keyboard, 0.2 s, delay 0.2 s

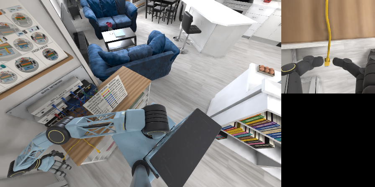R -683 1022 -35, 36 92 13, 70 -19 -68, 22, tips 0 -24 158, 30 119 162, 0 22 160, -30 122 159. Base. Camera 1809, 0 84 54, 100 0 0

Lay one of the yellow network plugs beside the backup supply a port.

> x12 thumb 0 1 0 middle 0 -2 0
